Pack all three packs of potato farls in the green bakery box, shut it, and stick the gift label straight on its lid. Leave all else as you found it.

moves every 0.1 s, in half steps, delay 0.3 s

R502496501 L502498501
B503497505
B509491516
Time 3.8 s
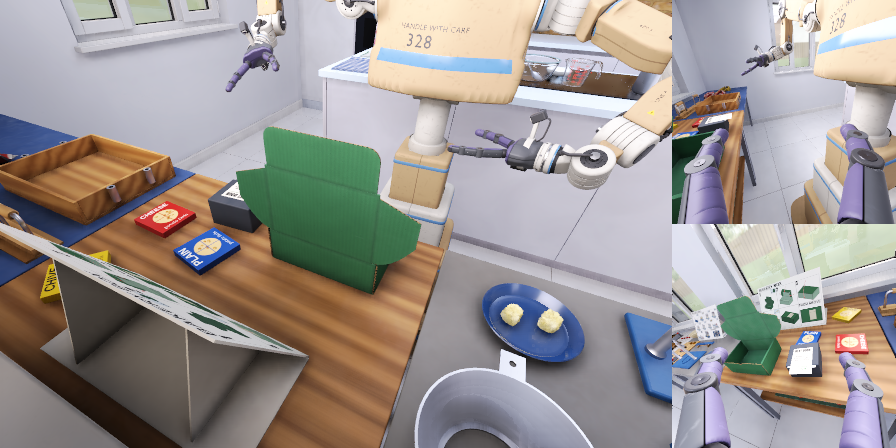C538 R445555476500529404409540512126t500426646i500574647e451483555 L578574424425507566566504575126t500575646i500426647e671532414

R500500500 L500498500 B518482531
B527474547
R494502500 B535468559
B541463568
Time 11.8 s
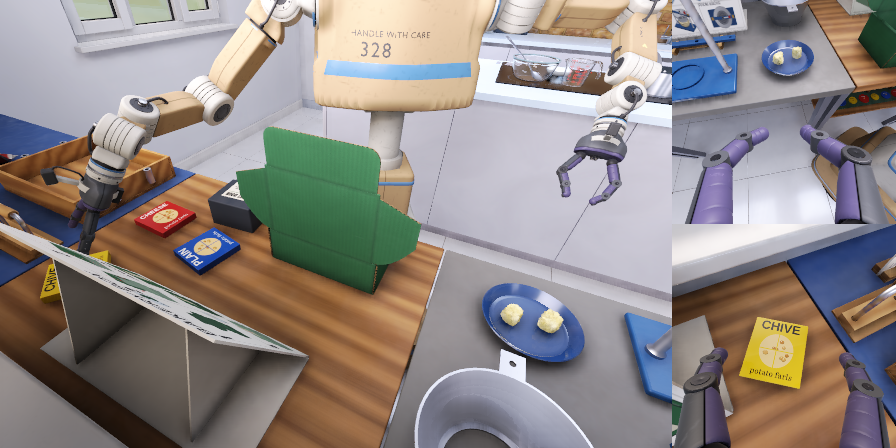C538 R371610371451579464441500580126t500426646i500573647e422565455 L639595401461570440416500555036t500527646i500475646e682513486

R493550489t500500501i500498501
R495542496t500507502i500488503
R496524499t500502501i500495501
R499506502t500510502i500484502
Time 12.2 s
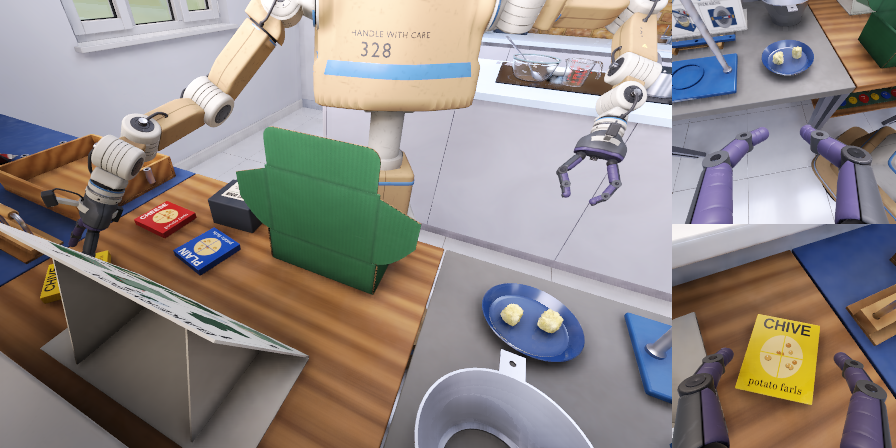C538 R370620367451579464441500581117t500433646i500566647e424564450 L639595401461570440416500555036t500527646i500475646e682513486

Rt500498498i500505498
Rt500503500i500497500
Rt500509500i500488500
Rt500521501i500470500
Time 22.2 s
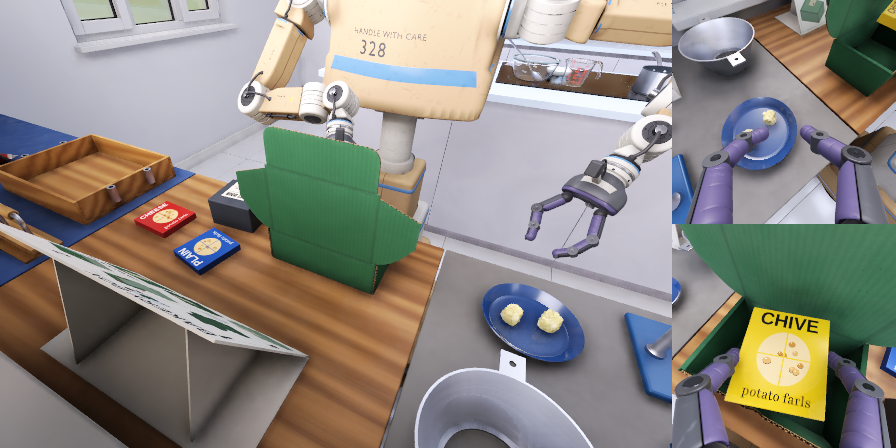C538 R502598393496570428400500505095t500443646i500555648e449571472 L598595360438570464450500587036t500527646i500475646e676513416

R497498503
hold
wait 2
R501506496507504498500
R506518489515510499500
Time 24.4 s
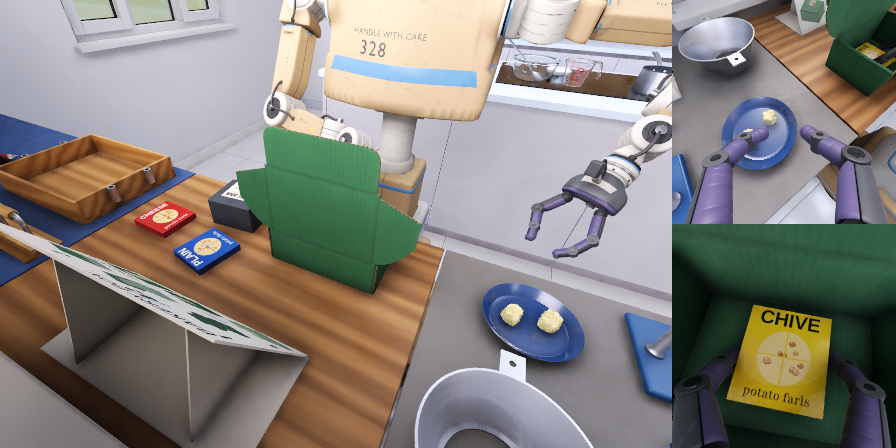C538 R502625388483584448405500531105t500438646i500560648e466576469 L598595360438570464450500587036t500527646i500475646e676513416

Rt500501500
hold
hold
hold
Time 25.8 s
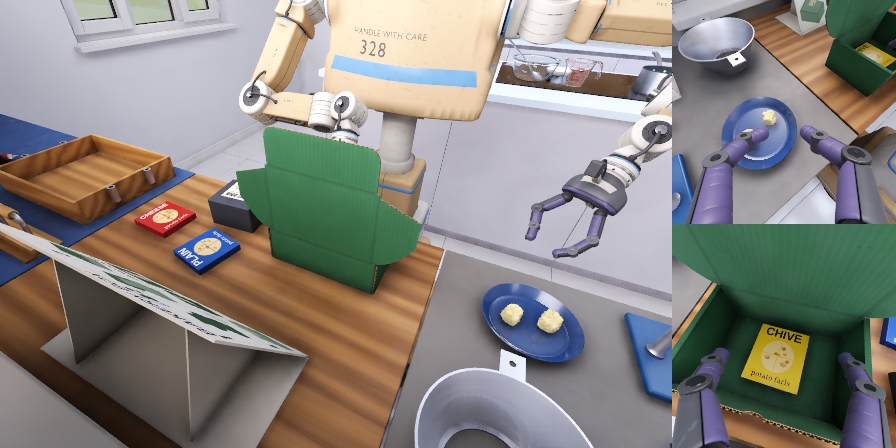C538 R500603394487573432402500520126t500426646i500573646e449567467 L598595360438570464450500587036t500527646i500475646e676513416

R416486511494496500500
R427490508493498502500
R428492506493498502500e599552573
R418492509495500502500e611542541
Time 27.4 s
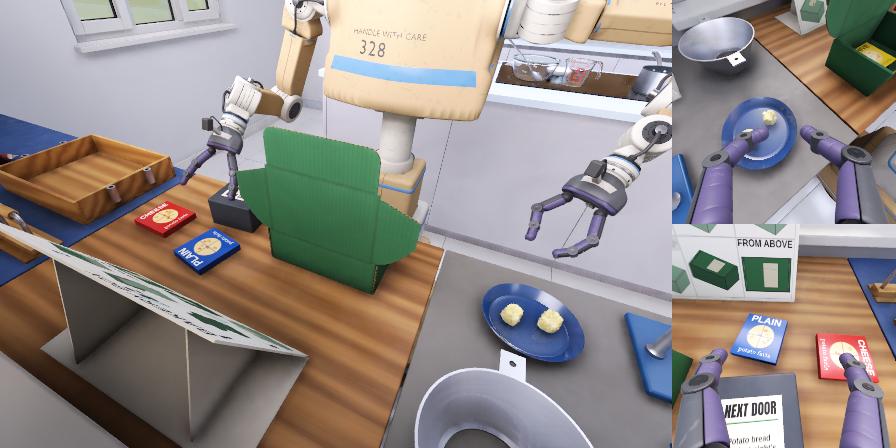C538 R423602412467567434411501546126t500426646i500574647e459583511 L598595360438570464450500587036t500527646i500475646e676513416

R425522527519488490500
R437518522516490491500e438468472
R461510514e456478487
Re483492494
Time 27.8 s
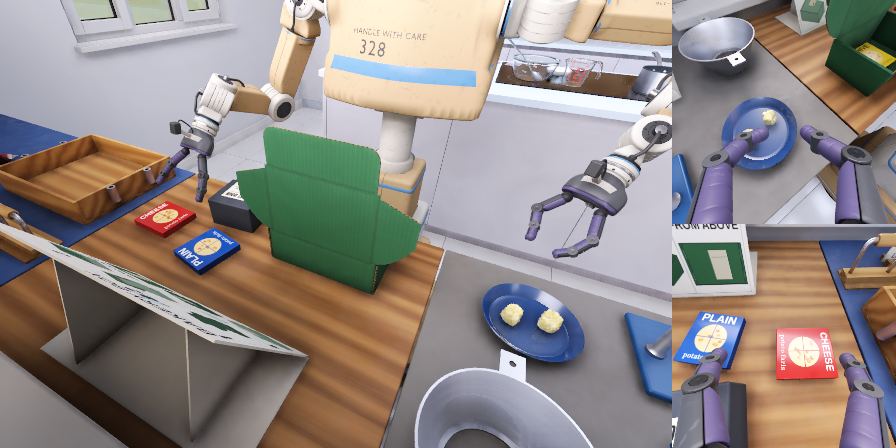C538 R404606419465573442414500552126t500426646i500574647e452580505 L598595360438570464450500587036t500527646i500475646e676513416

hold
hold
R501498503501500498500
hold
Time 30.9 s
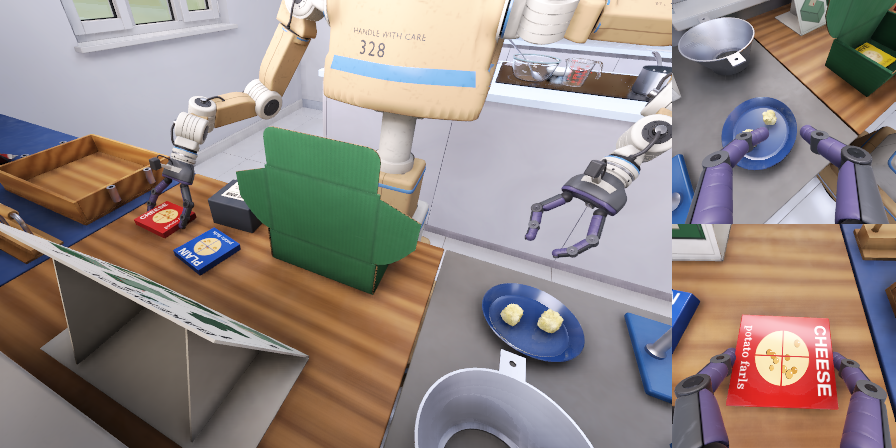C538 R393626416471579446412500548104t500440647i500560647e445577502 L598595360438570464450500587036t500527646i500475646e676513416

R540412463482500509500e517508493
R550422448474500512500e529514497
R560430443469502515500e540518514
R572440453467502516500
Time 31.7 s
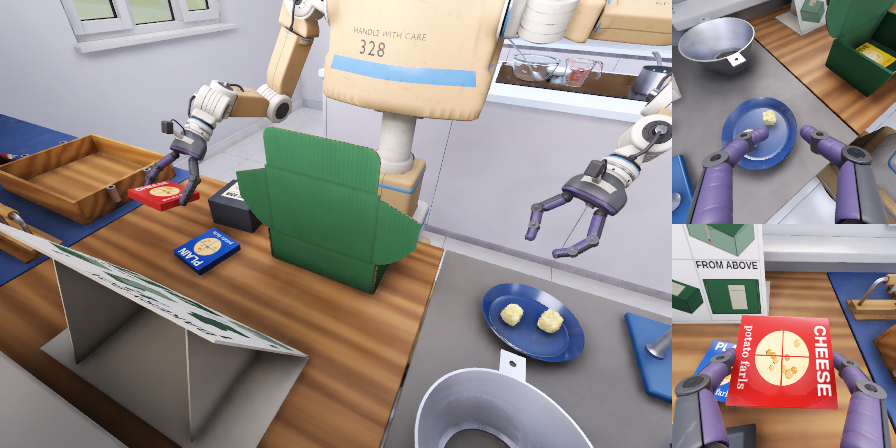C538 R407599403462560430413501549104t500440647i500560647e454581504 L598595359438570464450500587036t500527646i500475646e676513416

R589498548514506490500
R582506550514504490500
R575512552516506491500
R580510543518508491500
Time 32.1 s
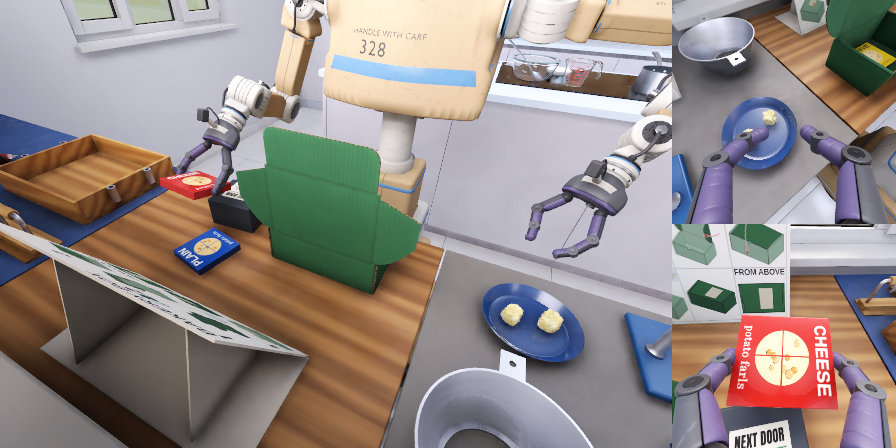C538 R427593407460562433414501552104t500440647i500560647e458582509 L598595359438570464450500587036t500527646i500475646e676513416

R598506530519506490500
R612504512513492492500
R612504495503476497500
R604504475497468501500
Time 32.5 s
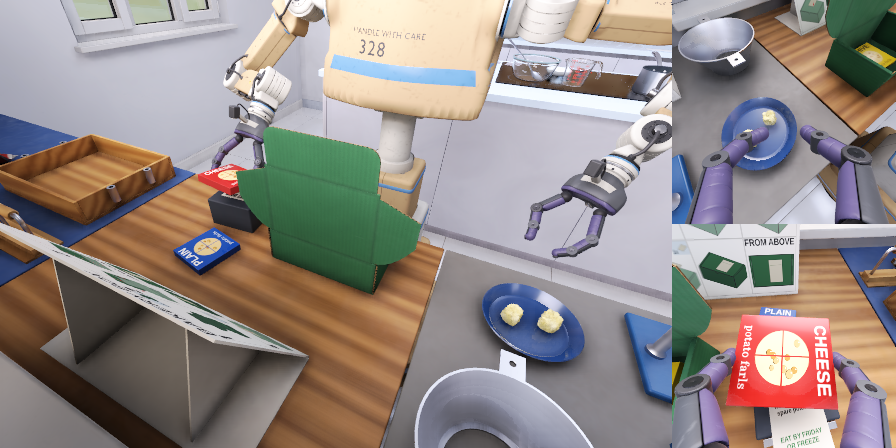C538 R443595416461571441417501556104t500440647i500560647e430565506 L598595360438570464450500587036t500527646i500475646e676513416

R595504459495466502500
R593504448496466501500
R592502443496468501500
R592502443496468501500
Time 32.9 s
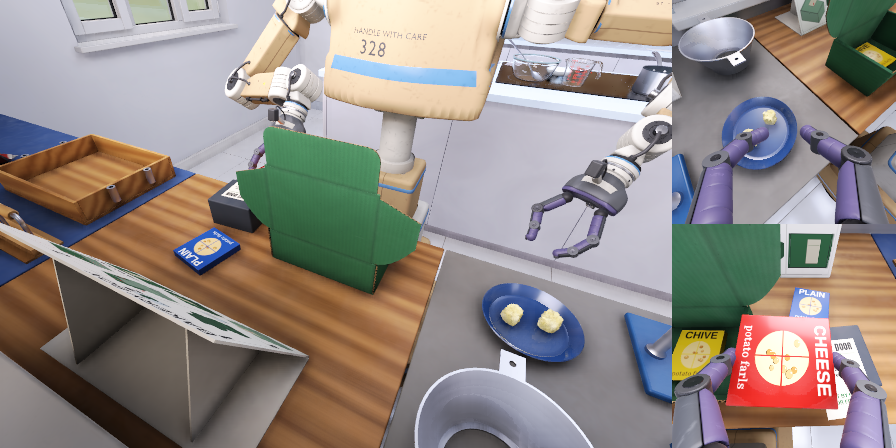C538 R467596415471574440411501545104t500440647i500560647e435569495 L598595360438570464450500587036t500527646i500475646e676513416

R589502445495468502500
R581502450495470502500
R571500455496472501500
R543498473496482499500
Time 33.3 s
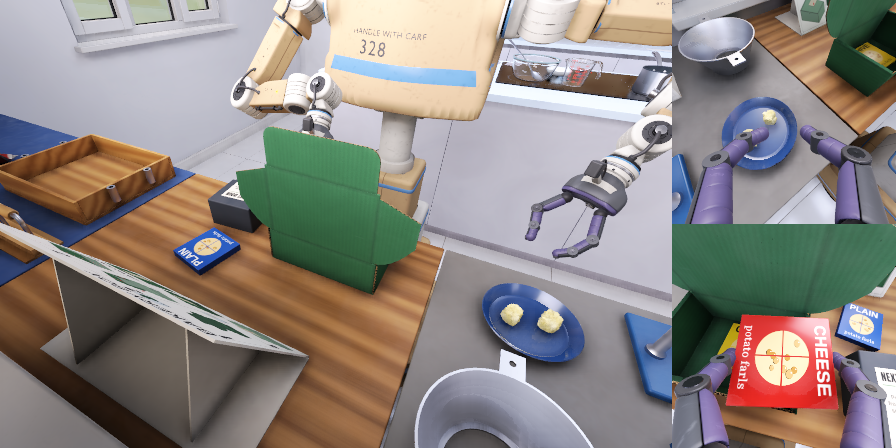C538 R487597403484572432403501523104t500440647i500560647e443571481 L598595359438570464450500587036t500527646i500475646e676513416

R516498491
hold
hold
hold
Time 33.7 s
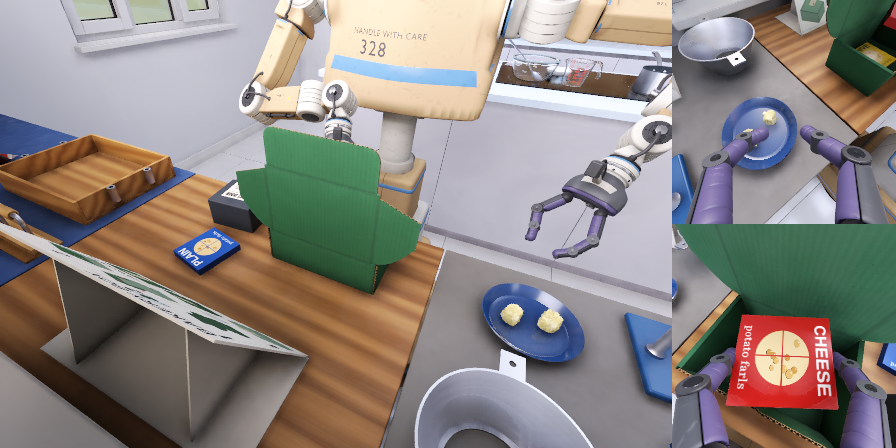C538 R502598393496570429400500505104t500440647i500560647e450571473 L598595359438570464450500587036t500527646i500475646e676513416

hold
R503520491504510499500
R509542482509520499500
R508554484513528498500
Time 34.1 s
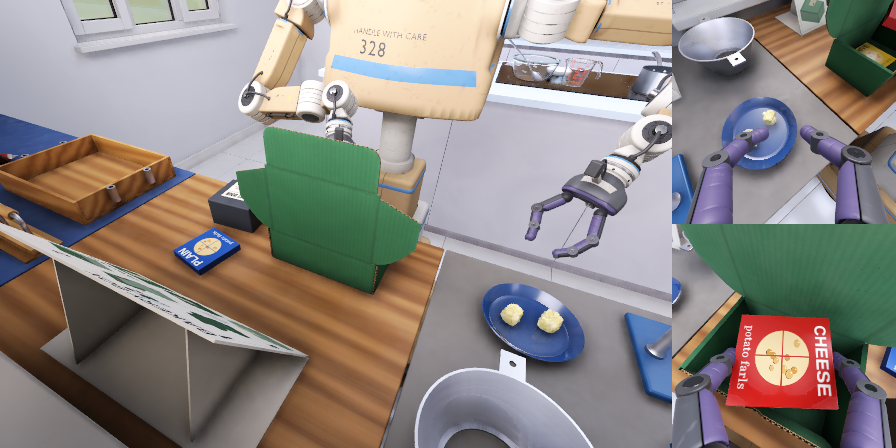C538 R502598393497570428400500505104t500440647i500560647e450571473 L598595360438570464450500587036t500527646i500475646e676513416

R505560493516532497500
R501556498514526496500
R498550499510518497500e535512497
R497546497e526512505
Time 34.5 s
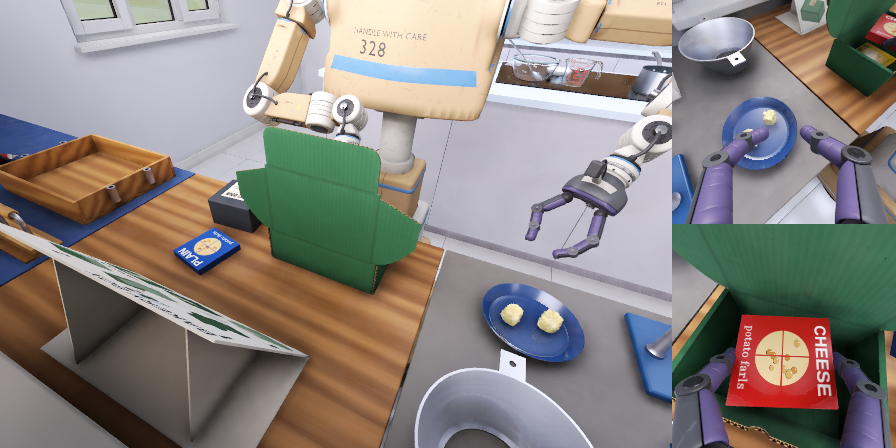C538 R503608389487575435402500520104t500440647i500560647e454570467 L598595359438570464450500587036t500527646i500475646e676513416

R494542498t500517501i500475501e517510506
R496524499t500506501i500491501
Rt500499500i500501500
Rt500497500i500503500
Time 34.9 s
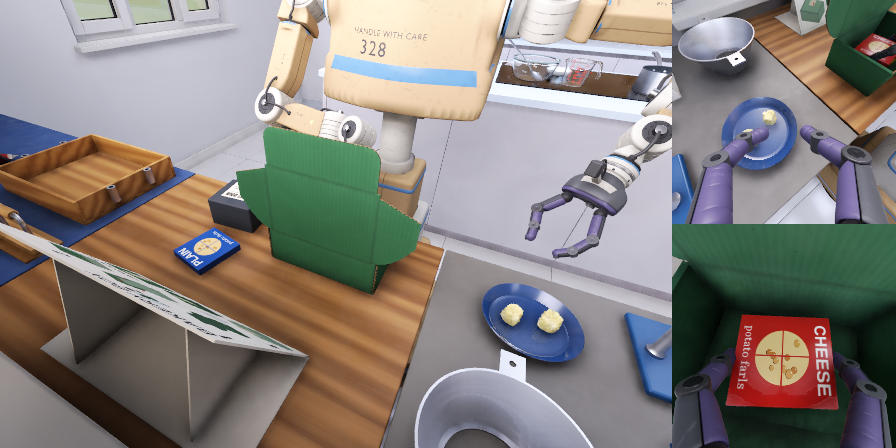C538 R503619388481579442405500531104t500440647i500560647e462573467 L598595360438570464450500587036t500527646i500475646e676513416

Rt500495500i500504501
Rt500490500i500510500
Ri500508500
Ri500505500
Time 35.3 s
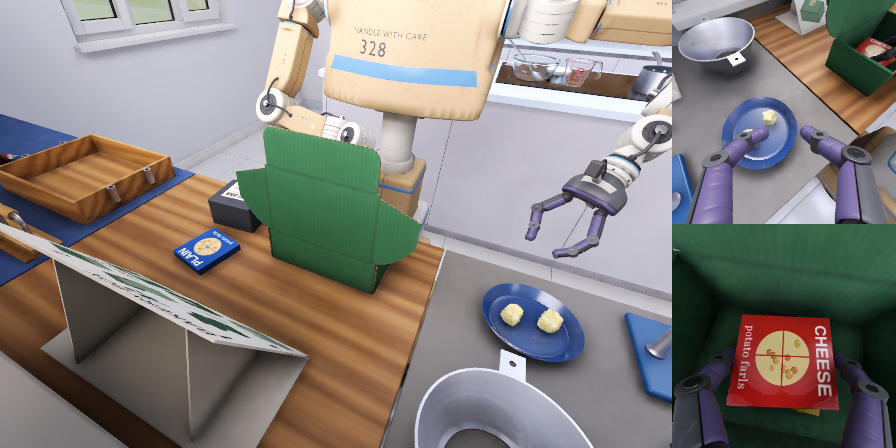C538 R502621388481579441405500531109t500437646i500563647e462573467 L598595360438570464450500587036t500527646i500475646e676513416

Rt500499500
Ri500499500
hold
hold
R500470506
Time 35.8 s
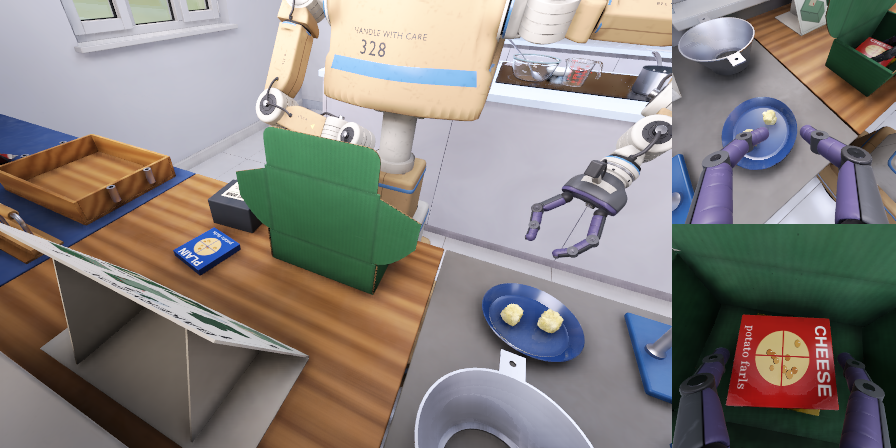C538 R502621388481579441405500531126t500428646i500572647e462573467 L598595360438570464450500587036t500527646i500475646e676513416

R502440513
R498422525492490504500
R490416535483482505500t500497500i500503500
R468430544486486504500
R443448548491496501500
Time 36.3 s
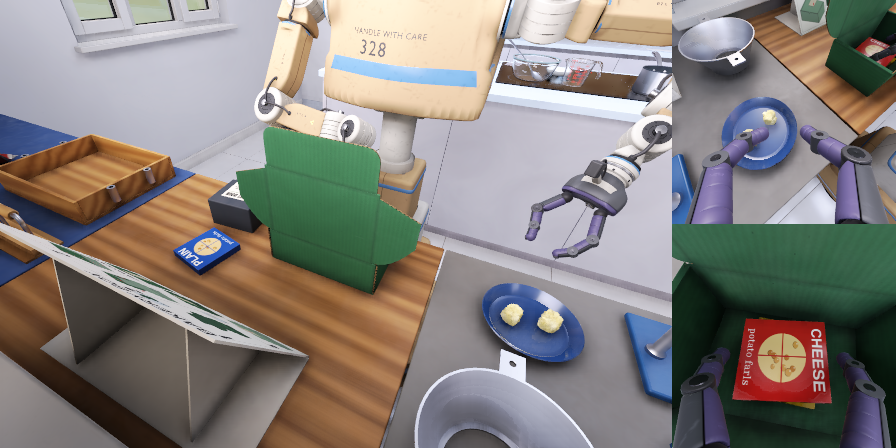C538 R503616389482579441405500530126t500428646i500571647e461572467 L598595360438570464450500587036t500527646i500475646e676513416

R419468548498508499500i500501500
R406484545504518499500
R399490545507522498500
R398490543507522498500
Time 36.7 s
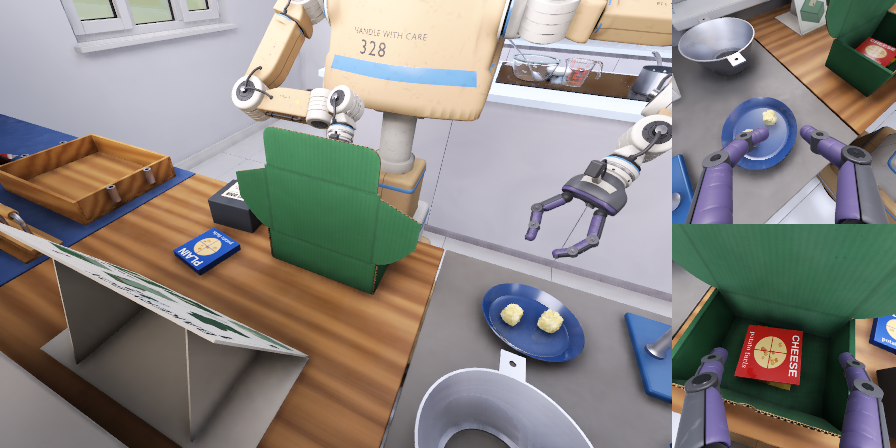C538 R496601397485573433402501522126t500425646i500574647e445565468 L598595360438570464450500587036t500527646i500475646e676513416

R397492544507522498500
R397492544507522498500
R398490543507522498500
R394492541507522498500
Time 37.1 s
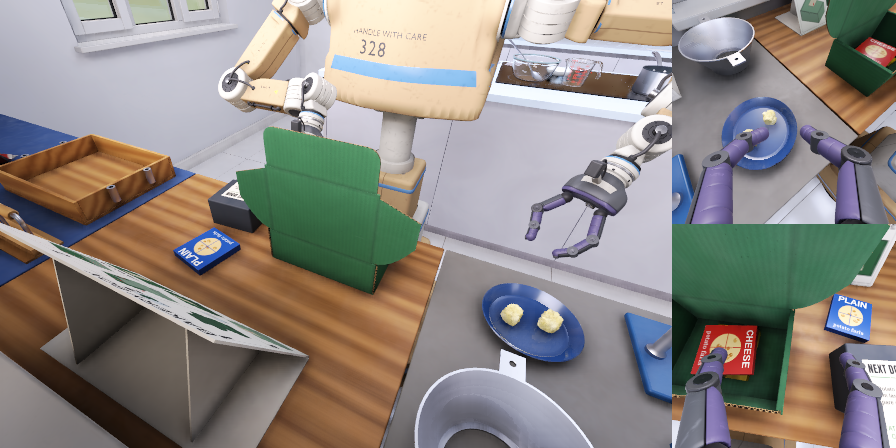C538 R476598406478576438406501535126t500425646i500574647e435565481 L598595360438570464450500587036t500527646i500475646e676513416

R392496530506526500500
R394502512506526500500
R406512473504520499500
R424524439503512499500
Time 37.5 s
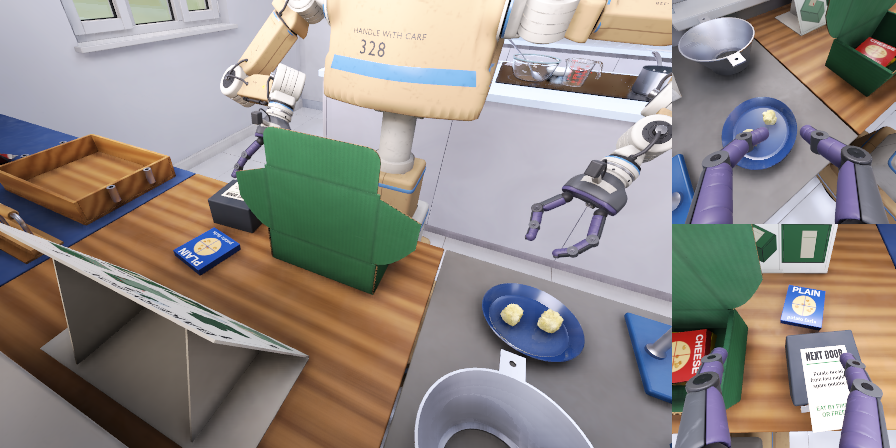C538 R454597416471579446413502549126t500425646i500574647e432566497 L598595360438570464450500587036t500527646i500475646e676513416

R443534414502506501500
R460538408501504503500
R474534412501502503500
R481526428
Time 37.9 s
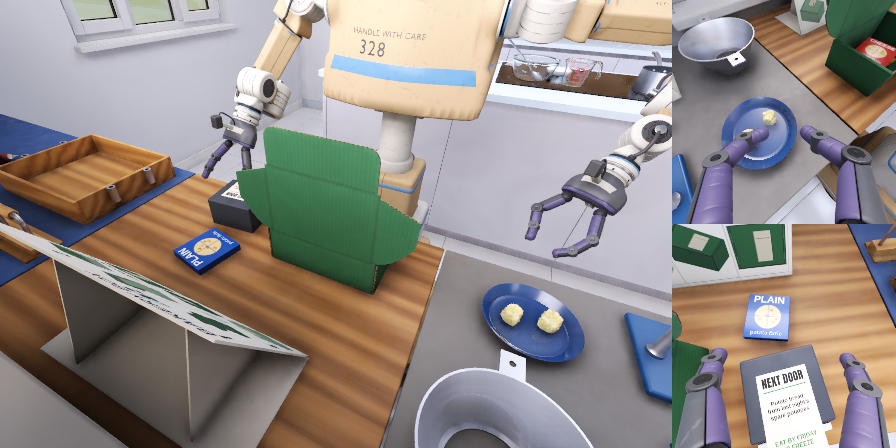C538 R435600412467582453420501560126t500425646i500574647e443574495 L598595360438570464450500587036t500527646i500475646e676513416

R490514456499502502500
hold
hold
hold
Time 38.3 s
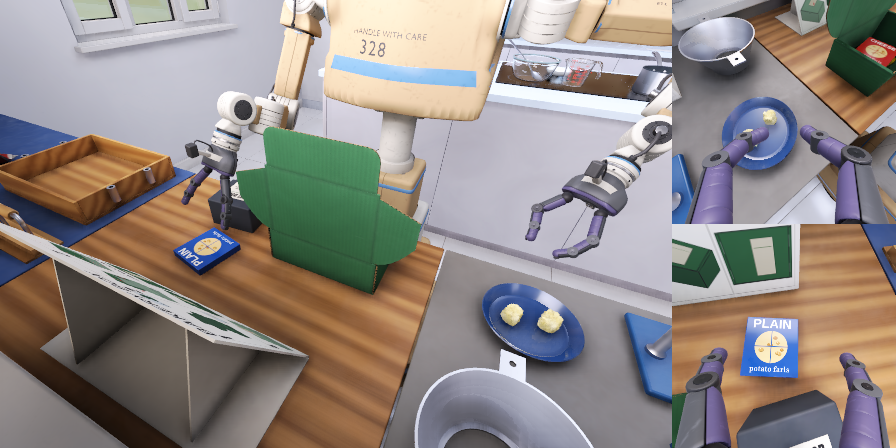C538 R428607394466583456421500561126t500425646i500574647e464579478 L598595359438570464450500587036t500527646i500475646e676513416

hold
hold
R502498501
hold
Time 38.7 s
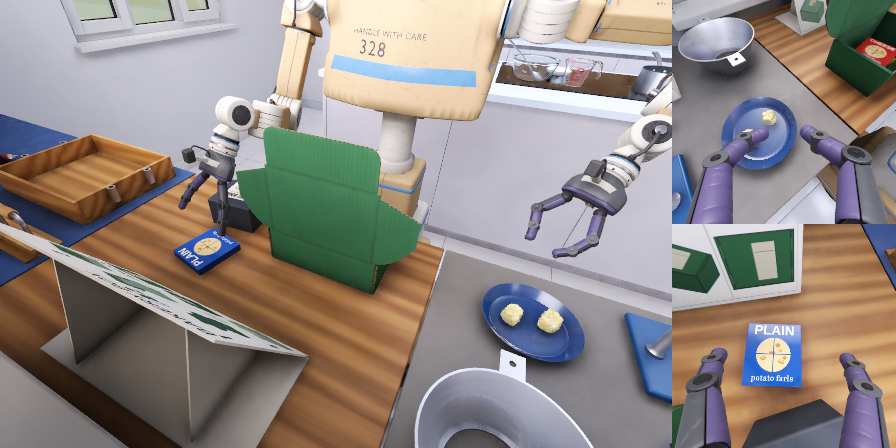C538 R428608392465583456421500562126t500425646i500574647e465578476 L598595360438570464450500587036t500527646i500475646e676513416

hold
hold
R505522493t500505500i500495500
R508548484
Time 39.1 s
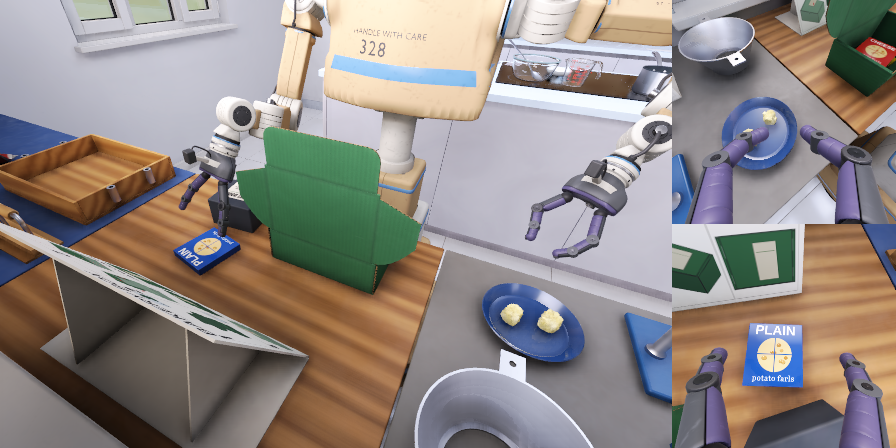C538 R428608392465583456421500562126t500425646i500574647e465578476 L598595360438570464450500587036t500527646i500475646e676513416

R509560480
R508560484t500503499i500496499
R503556491t500503500i500496500
R499546496t500503500
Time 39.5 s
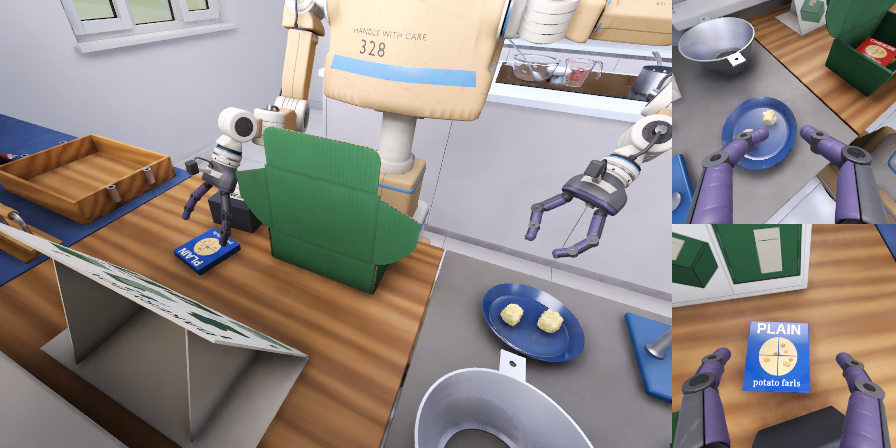C538 R429615389465583456421500562123t500430647i500569647e470579475 L598595360438570464450500587036t500527646i500475646e676513416

R498526499t500502501i500496501
R499508502t500508502i500486503
Rt500502501i500496501
Rt500507501i500489501
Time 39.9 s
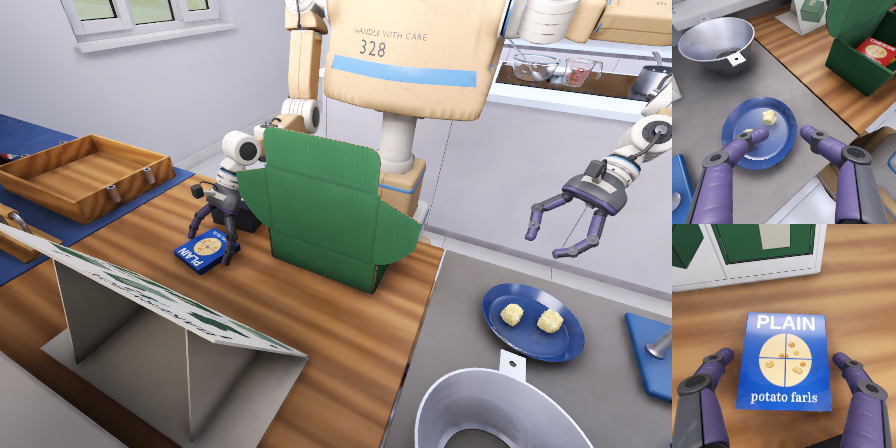C538 R430626387465583456421500562116t500433646i500566647e477579473 L598595360438570464450500587036t500527646i500475646e676513416

Rt500513501i500479501
Rt500520501i500469500
hold
Rt500519499i500470497
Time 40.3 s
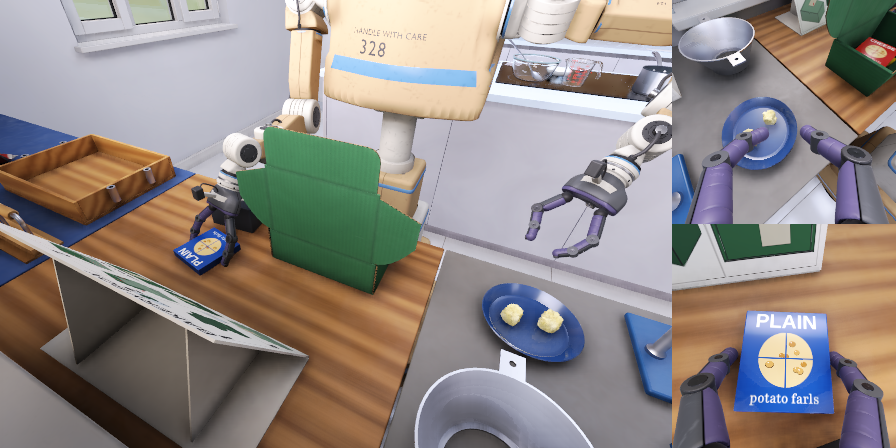C538 R430626387465583456421500562103t500438648i500558648e477579473 L598595360438570464450500587036t500527646i500475646e676513416

Rt500519499
Rt500520499i500469496
R501494503i500469497 L495494502500502500500
R501468504e486500504 L472482501500510506500
R497438508 L448466498499520510500
R482414515495506502500 L427454496497526514500
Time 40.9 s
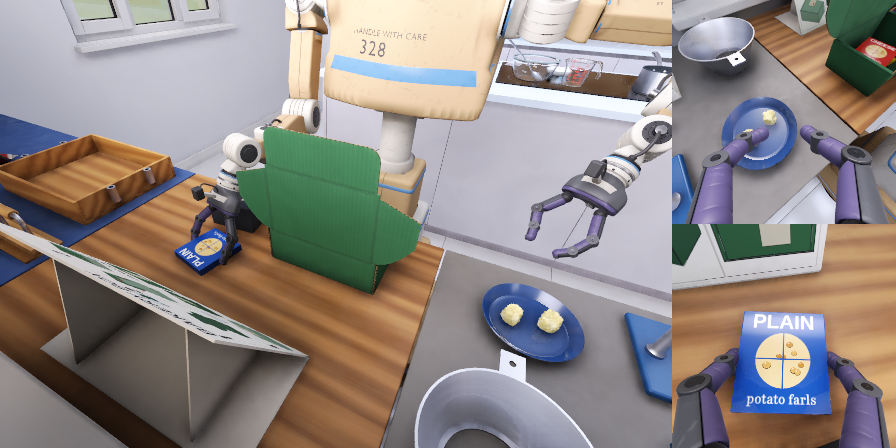C538 R429626387465582456421499562094t500443647i500554648e477579473 L598595360438570464450500587036t500527646i500475646e676513416

R469402523492510504500 L420450493498530516500
R471410545492510506500 L415450494498532516500
R489426566492504504500 L415448494498532516500
R523452580495494502500 L417450496498532516500
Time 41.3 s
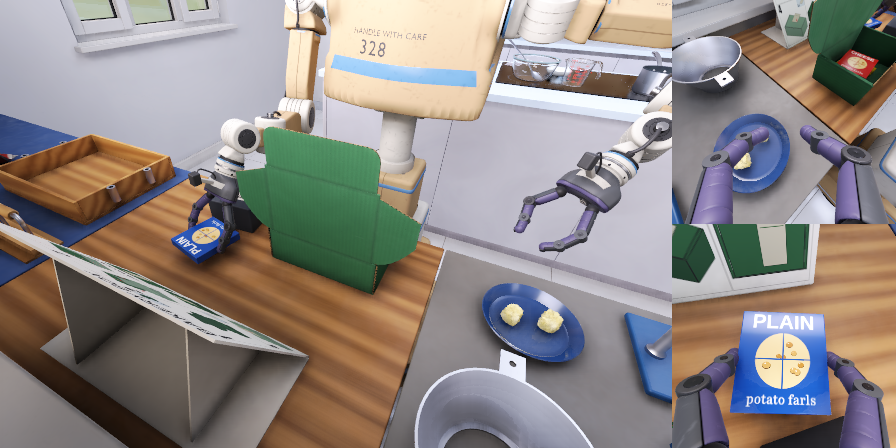C538 R429616388464582455422500563094t500443647i500553648e473579474 L589589359430565472461498592036t500527646i500475646e674514412

R550468586498484499500e384470582 L417448496498532518500
R568476590503478499500e387456581 L415448494498532518500
R578478585503476497500e402446567 L415450494498530516500
R587482565503476499500e430448541 L418450492498530516500
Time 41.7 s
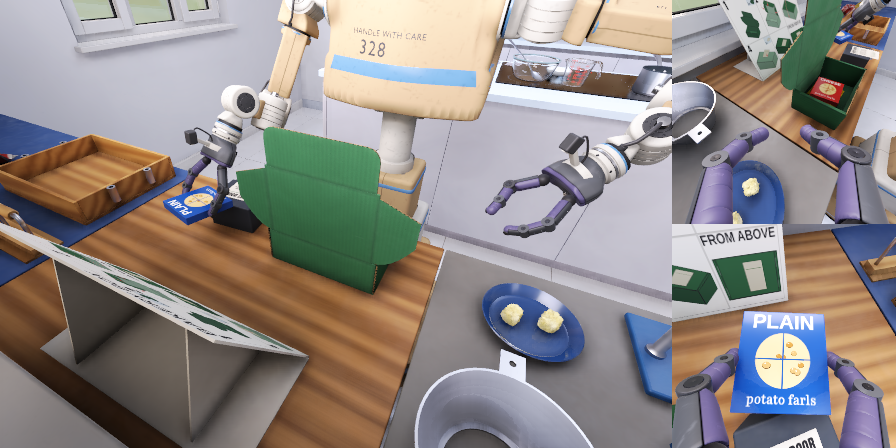C538 R427601400460578451424501565094t500443647i500553648e453577484 L571579358418556490484495599036t500527646i500475646e667517401

R603486545501472498500e452456517 L413448493498532518500
R609490511496472499500e478476484 L417452494498530516500
R612494484494472500500e499494460 L417452494498530516500
R608496464494474500500e521510442 L424456494499528515500
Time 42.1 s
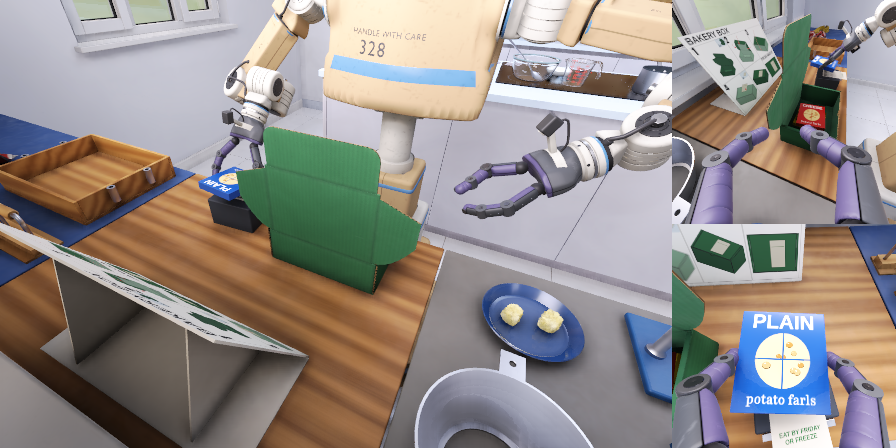C538 R443597416468578446414500551094t500443647i500553648e432566499 L553568356411545509508496600036t500527646i500475646e655520389

R610498454494474500500e535518432 L432458495499524515500
R605500450494474500500e544524435 L462474499499514508500
R606500451491474501500e554524438
R606500451491474501500e562528445 L501496504
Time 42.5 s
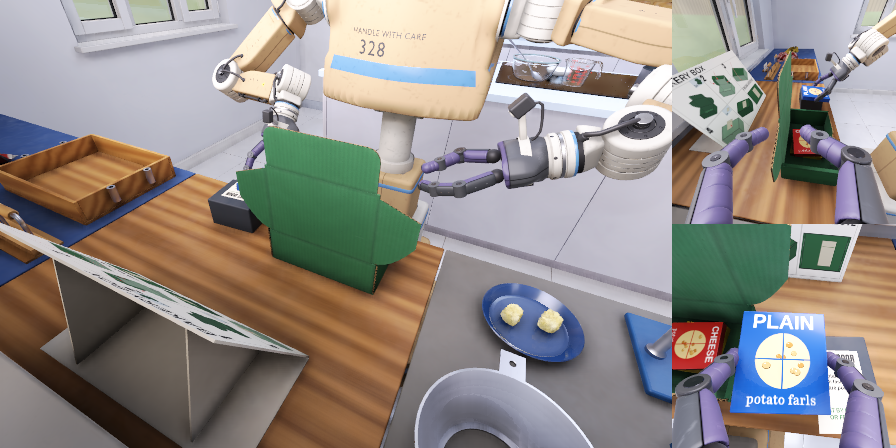C538 R465597413478576439406500535094t500443647i500553648e429562491 L535559355411535529531498595036t500527646i500475646e638520378

R602500451493474502500e568532456
R592500454494476500500
R579500462494482500500
R545498480496490499500
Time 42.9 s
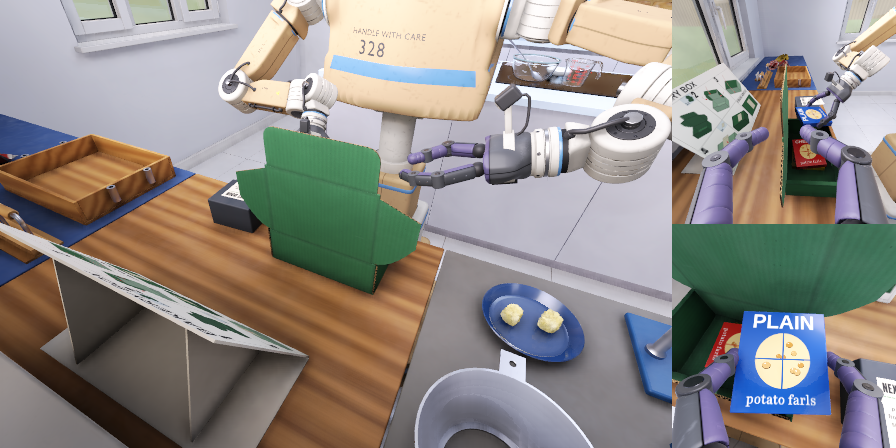C538 R486597401488572432402500518094t500443647i500553648e438565477 L530556355412532535537500593036t500527646i500475646e632519375

R517496495
R502498505498498499500
R501496504
hold
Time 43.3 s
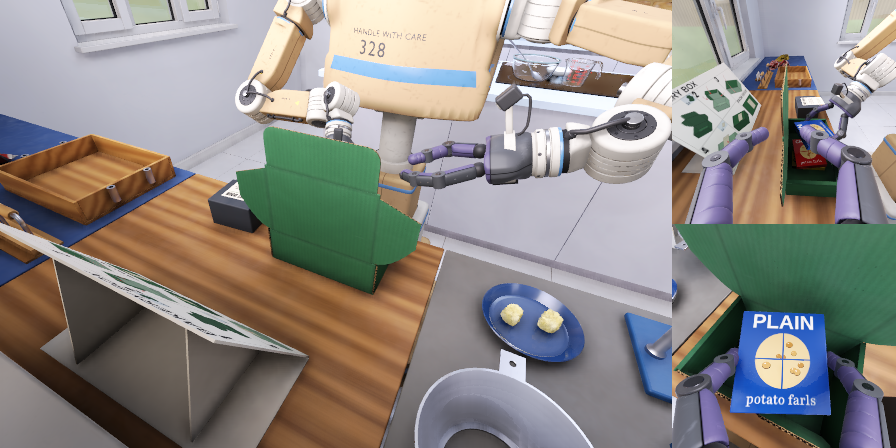C538 R502598392496570429400500505094t500443647i500553648e449570470 L530556355412532535537500593036t500527646i500475646e632519375

hold
hold
hold
R500496506
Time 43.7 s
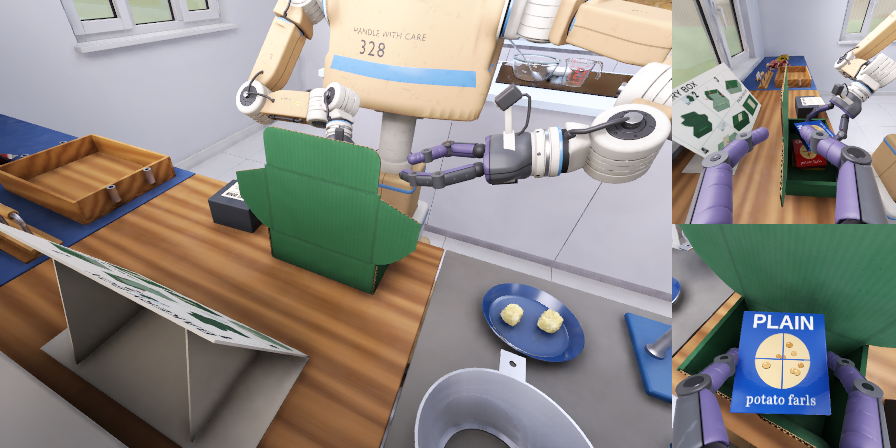C538 R502598392497570428400500505094t500443647i500553648e449570471 L530556355412532535537500593036t500527646i500475646e632520375

hold
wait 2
R503508497507506498500
R506520489513512498500
R508530488518518498500
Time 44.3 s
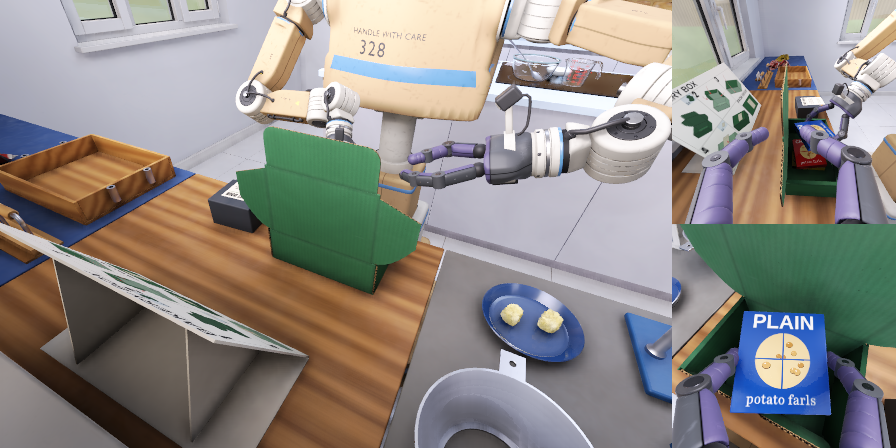C538 R502598393497570428400500504094t500443647i500553648e449569470 L530556355412532535537500593036t500527646i500475646e632520375

R508532490518524498500
R504530495516528497500
R501526496514528496500
R499528497510520497500
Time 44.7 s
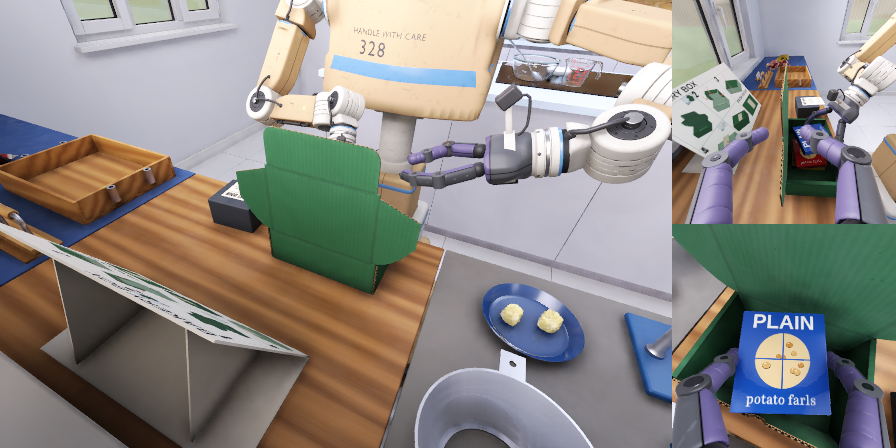C538 R503602390492575435401500512094t500443647i500553648e457573470 L530556355412532535537500593036t500527646i500475646e632520375

R498532499506510500500
R496534499
R496534499t500516501i500477499
R497520501t500505501i500492501
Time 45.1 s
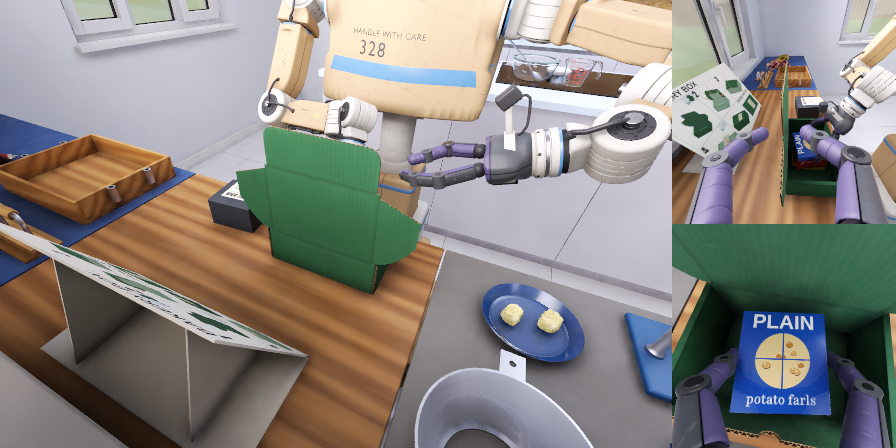C538 R503609389483582445405500530094t500443647i500553648e465573466 L530556355412532535537500593036t500527646i500475646e632520375

R499504502t500499500i500501500
Rt500497500i500503500
Rt500495500i500505500
Rt500490499i500511499
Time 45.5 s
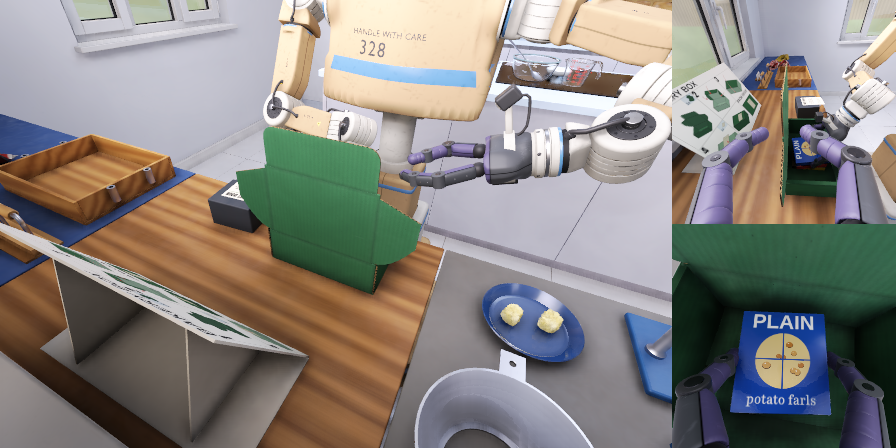C538 R503617388482583447405499531095t500443647i500554648e467575467 L530556355412532535537500593036t500527646i500475646e632520375

Rt500493499
Ri500506499
hold
Rt500501500
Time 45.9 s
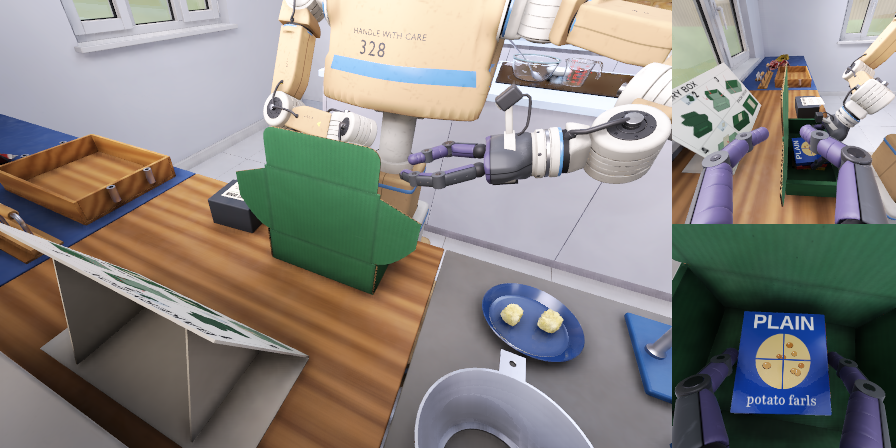C538 R503616388482583447405500531106t500437647i500559648e467575467 L530556355412532535537500593036t500527646i500475646e632520375

hold
hold
hold
hold
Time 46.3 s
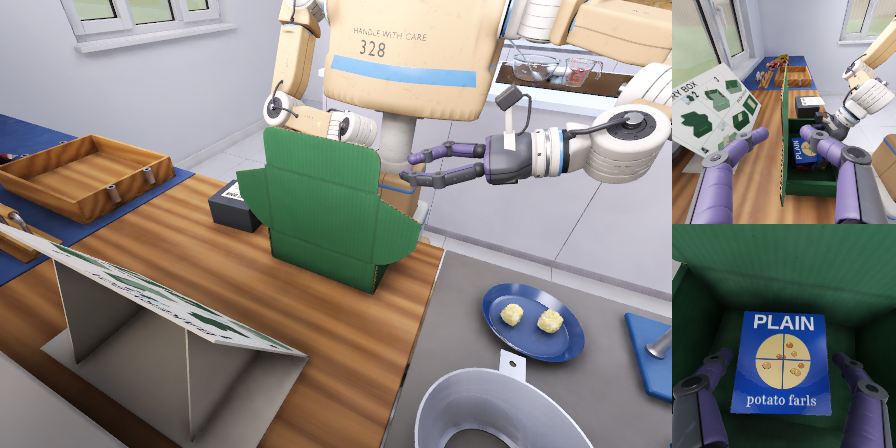C538 R503616388482583446405500531116t500434646i500566647e467575467 L530556355412532535537500593036t500527646i500475646e632520375

Ri500501500
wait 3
R500468506 L478498509t500498500i500503500
R500440513498500499500 L457500514t500492498i500510498
R496434522489492502500 L446502521t500490500i500509500
R494444530479484505500t500506500i500494500 L445502525t500494498i500508498
R485452537475478506500t500512500i500488500 L448502526t500499501i500501501
R472464539475474504500t500512500i500488500 L458502523t500499500i500501500e471504492
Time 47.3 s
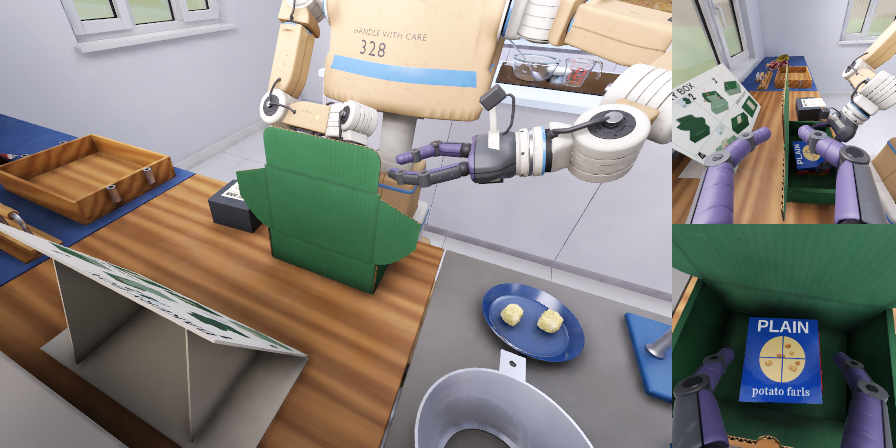C538 R503609389483582445405500531116t500434646i500566647e465573466 L525556356412532535537500593027t500523645i500479645e629520374

R449474542479470499500t500508500i500488500 L476502515t500493499i500509498e482500496
R433478544480468495500t500504500i500488500e408508629 Lt500497501i500503501
R430480543480470495500t500504500i500488500e431526671 Lt500497501i500502501
R431484539482472498500t500505500i500488500e438498652 Lt500498501i500501502
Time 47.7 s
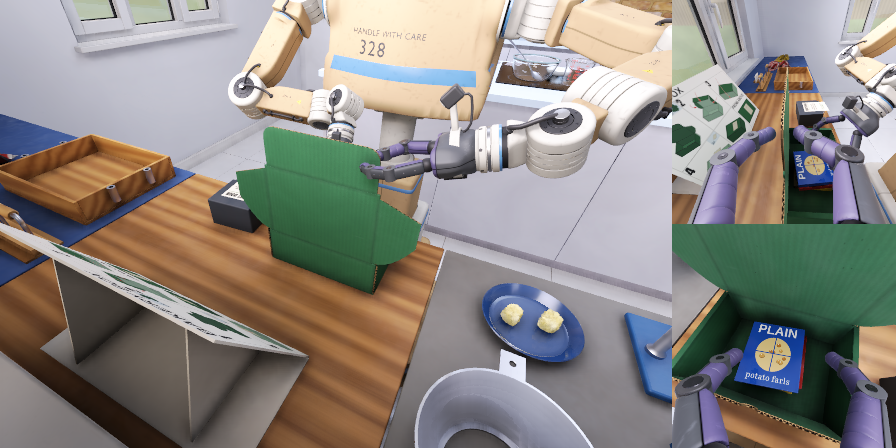C538 R498600396491570429401501514094t500445646i500555647e447563464 L515557361412532535537500593019t500518645i500483646e623522373

R429488539484470497500t500507500i500488500e425450616 Lt500496500i500503501
R425488539485466495500t500508500i500488500e419414597 Lt500495500i500504500
R418484535483464494500t500509500i500488500e428400589 L500498500500502500500t500495500i500505500
R419478525480464495500t500508500i500489500e447404572 Lt500495500i500505500
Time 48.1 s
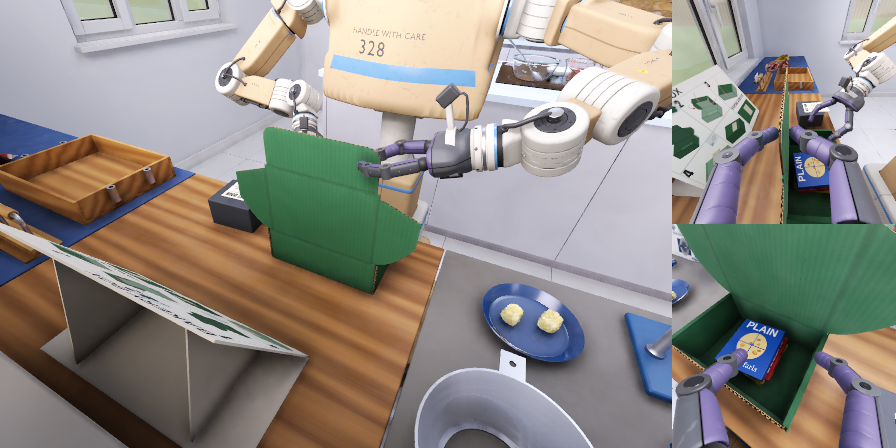C538 R484596403508560421400504493075t500450646i500542647e430564492 L514557361412532535537500593010t500514646i500487646e623522373

R424474511484464497500t500511500i500495500 L502496505495500502500t500495500i500505500
R430472501492462499500t500512500i500496500 L506498508485500507500t500497499i500504498
R434472489497460501500t500512500 L507498511474500512500t500491495i500515492
R437470480501460504500t500503499i500491498 L506498513469500515500t500485491i500525485
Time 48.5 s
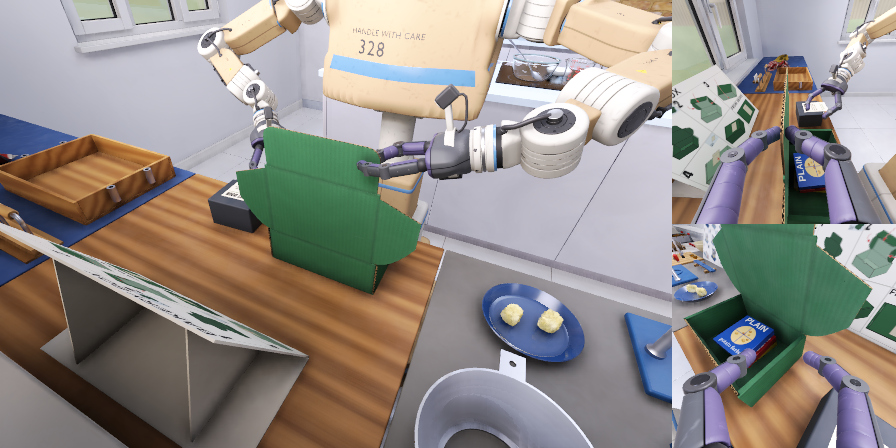C538 R468592409530550419405504468052t500460646i500529647e416546511 L514557361412532535537500593000t500508646i500491647e622522373

R438468472501460504500t500504500i500499500 L508500513469500517500t500482490i500527484
R440466466501460503500t500505499i500492498 L509500516466500518500i500527484
R446468466501462503500t500502501i500503501 L510502514466500518500
R452468468499466504500 L510502514466500518500
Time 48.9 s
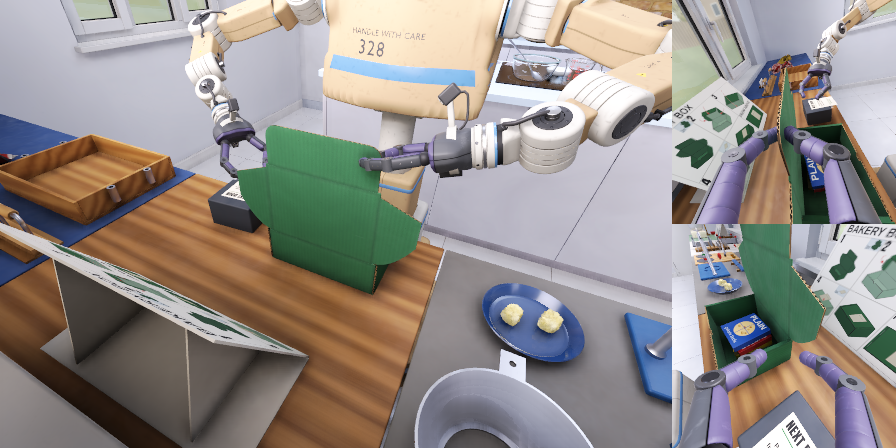C538 R454587406551549429418501442036t500471646i500524646e412535511 L515558363409530529536520591000t500507645i500493646e627523374

R466474477499476502500 L510504514466500518500
R487486489 L510506514465500515500
R499494497501496503500 L510508514465500515500e513508507
L510510514467500516500e511510506
